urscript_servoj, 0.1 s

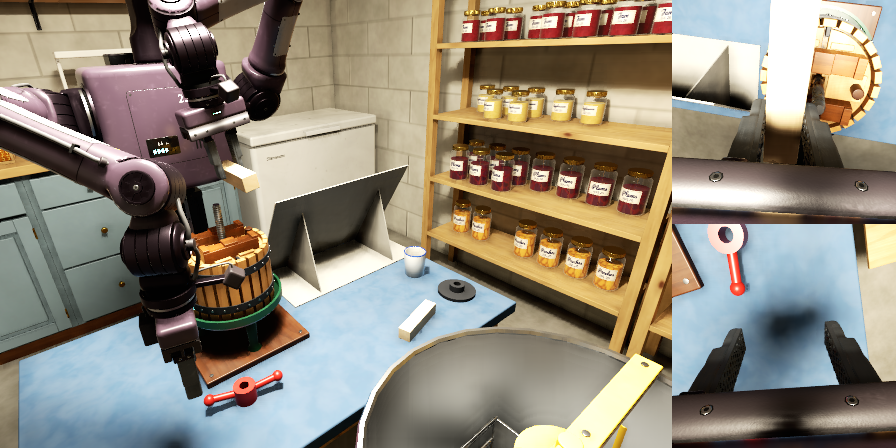R joints 109 23 -128 84 -61 21 -108, 549 -154 152, 0 0 -100, 98 -20 -1, 64. L joints 148 11 -110 113 -70 51 9, 349 27 382, 0 15 -99, 2 -99 -15, 27. Torso joints 673. Base. Camera 1048 -224 584, -75 52 -41, 59 81 -5
servoj([1.9012, 0.3965, -2.2335, 1.4611, -1.0704, 0.3601, -1.8891]) # right
rq_move(107) # right
servoj([2.5917, 0.1905, -1.9202, 1.9802, -1.2171, 0.8870, 0.1487]) # left
rq_move(192) # left
set_torso([0.673])
set_base([0.000, 0.000, 0.0000])

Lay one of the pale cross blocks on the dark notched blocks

servoj([1.8986, 0.3953, -2.2342, 1.4585, -1.0684, 0.3595, -1.8895]) # right
servoj([2.5543, 0.0455, -1.8407, 1.9160, -1.2005, 0.8946, 0.2624]) # left
rq_move(255) # left
set_torso([0.674])
set_base([0.000, 0.000, -0.0003])
